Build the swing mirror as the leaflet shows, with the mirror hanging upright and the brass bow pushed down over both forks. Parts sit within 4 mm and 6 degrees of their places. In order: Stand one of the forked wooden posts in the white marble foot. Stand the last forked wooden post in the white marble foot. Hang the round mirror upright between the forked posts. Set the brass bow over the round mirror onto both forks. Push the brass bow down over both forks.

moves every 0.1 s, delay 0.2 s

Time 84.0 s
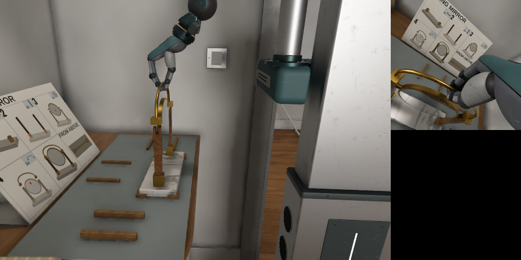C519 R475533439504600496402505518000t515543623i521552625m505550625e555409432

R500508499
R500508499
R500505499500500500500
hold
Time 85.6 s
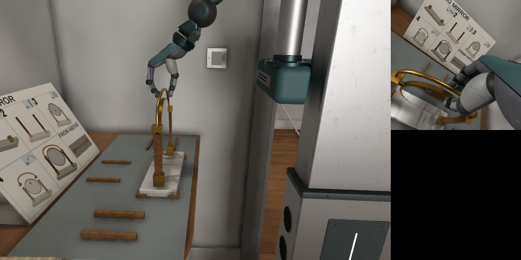C519 R475537438505600497402505517019t515530624i521564625m505564626e552411432

R500486500
R500496500t500505500i500496500m500495500
Rt500504500i500496500m500495500
Rt500504500i500496500m500495500
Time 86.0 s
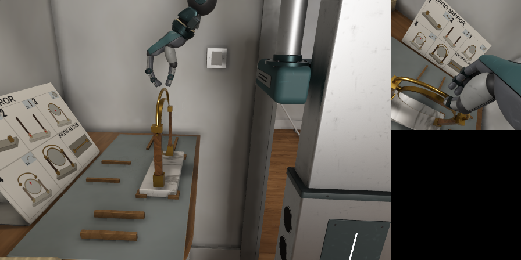C519 R475529438504600497402505517013t515533624i521561625m504560625e558408432

R500501500t500504500i500496500m500495500
Rt500504500i500495500m500495500
R500503500t500504500i500495500
R500505500t500504500i500495500
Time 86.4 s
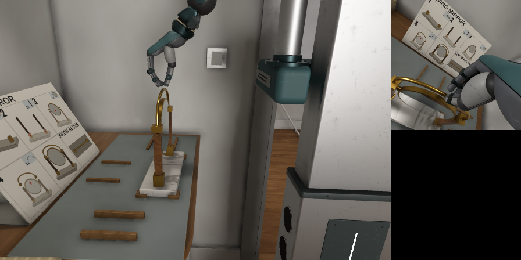C519 R474530438505600497402505517003t515538624i521557625m504554625e557408432

R501506500t500503499i499498499m500498499
R501505500t500507497i499495498m500497499
Rt500506498i499496498m500499500
Rt501509497i500495498
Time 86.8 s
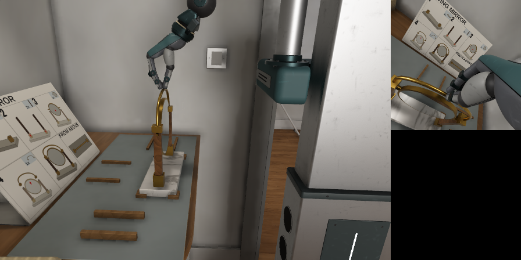C519 R474531439504600497402505517000t515541625i521552626m504549624e556409432

R500503499t501511497i500494498m500499501
hold
hold
R502492500
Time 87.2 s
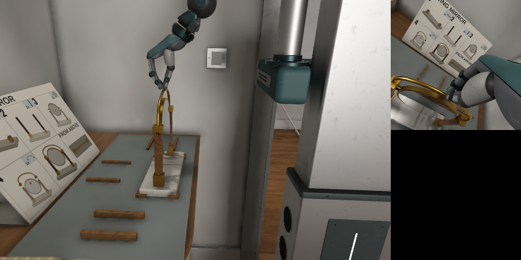C519 R474532439504600497402505517000t515542624i521552625m504548623e556409432

R504481499m500501500
R513474499t500499499i500503500m500508501
R524473499t500481501i500517501m499520502
R531475500t500470501i501531501m499529501
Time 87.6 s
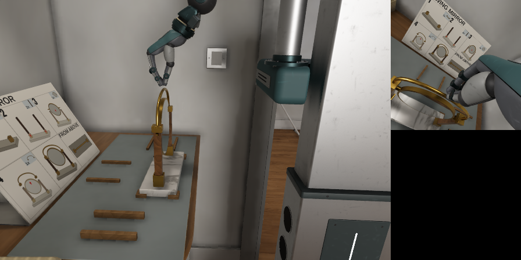C519 R475528438505600497402505517000t515543624i522552625m504548625e559408431

R532478500500501499500t500470500i499523500m501522500
R526482500i499516499m501515499
R519487500m501509499
R510494500
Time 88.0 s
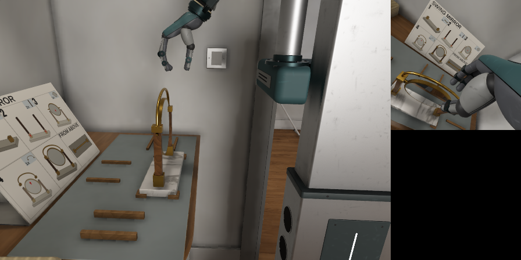C519 R487517438504600497402505518044t515517625i522578626m503575626e577403429

hold
R500500500m500501500
hold
hold
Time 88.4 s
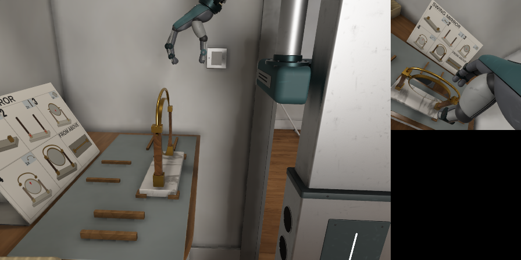C519 R492514438505600497402505518060t515509624i521584626m504584625e584402428

hold
hold
hold
hold
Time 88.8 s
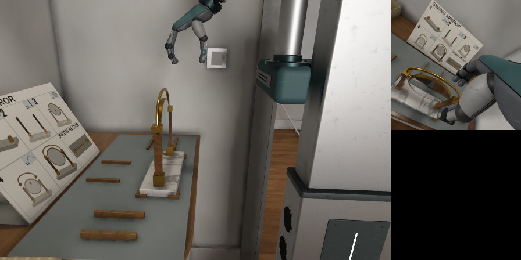C519 R492514438505600497402506518060t515509624i521584626m504584625e584402428

hold
hold
hold
hold
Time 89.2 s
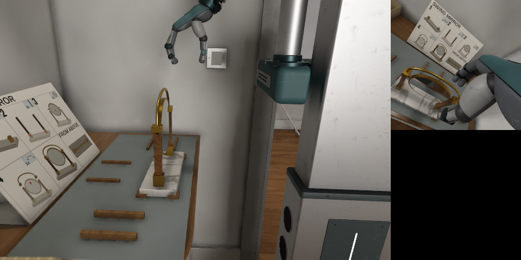C519 R492514438505600497402506518060t515509624i521584626m504584625e584402428

hold
hold
hold
hold
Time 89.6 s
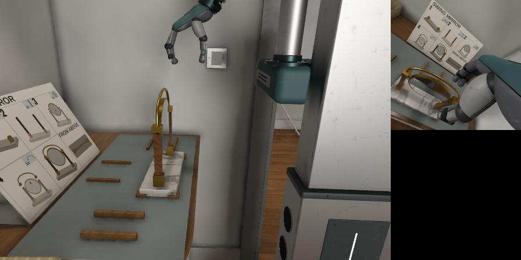C519 R492514438505600497402506518060t515509624i521584626m504584625e584402428

done
